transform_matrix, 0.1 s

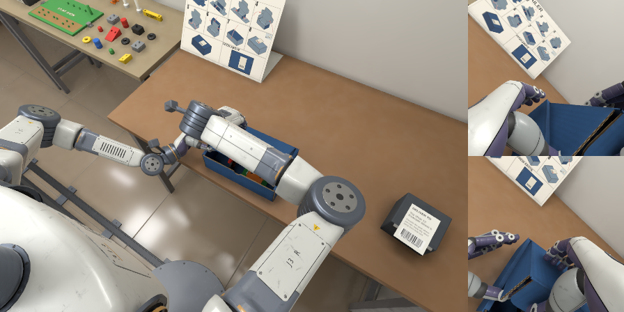R 531 51 923, 0 -1 -100, 100 5 0, 73, tips 15 1 124, 21 89 125, 4 89 125, -12 85 122, -28 86 109. L 545 102 866, 55 -84 -6, -84 -54 -3, 96, tips 20 6 123, 21 -106 124, 4 -106 126, -13 -107 122, -28 -103 103. Base. Camera 177 -250 1588, 40 31 -86, 55 -83 -5
right matrix: -0.053 0.999 -0.003 0.531 0.999 0.053 -0.010 0.051 -0.010 -0.003 -1.000 0.923; gripper: 0.073; thumb: 0.015 0.001 0.124; index: 0.021 0.089 0.125; middle: 0.004 0.089 0.125; ring: -0.012 0.085 0.122; little: -0.028 0.086 0.109
left matrix: 0.004 -0.838 0.546 0.545 -0.068 -0.545 -0.836 0.102 0.998 -0.034 -0.059 0.866; gripper: 0.096; thumb: 0.020 0.006 0.123; index: 0.021 -0.106 0.124; middle: 0.004 -0.106 0.126; ring: -0.013 -0.107 0.122; little: -0.028 -0.103 0.103
base: 0.000 0.000 0.000

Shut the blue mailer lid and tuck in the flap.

right matrix: -0.052 0.999 -0.001 0.533 0.999 0.052 -0.011 0.051 -0.011 -0.002 -1.000 0.921; gripper: 0.059; thumb: 0.015 0.003 0.124; index: 0.021 0.088 0.125; little: -0.028 0.087 0.109
left matrix: -0.004 -0.837 0.547 0.545 -0.072 -0.545 -0.835 0.102 0.997 -0.043 -0.058 0.863; thumb: 0.013 0.007 0.123; index: 0.021 -0.105 0.124; ring: -0.013 -0.106 0.122; little: -0.029 -0.105 0.102
